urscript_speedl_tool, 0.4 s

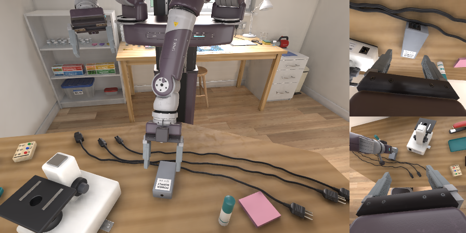R -242 167 591, 22 73 -64, -96 6 -26, 94. L -30 422 366, -5 90 -44, 99 0 -10, 80. Camera 496, 1 57 82, 100 -1 0

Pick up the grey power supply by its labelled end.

speedl(in_tool([0.000, 0.000, 0.000, 0.00, 0.00, 0.00]), a=5) # right
rq_move(0) # right
speedl(in_tool([0.000, -0.001, 0.009, 0.01, -0.02, 0.03]), a=5) # left
rq_move(38) # left
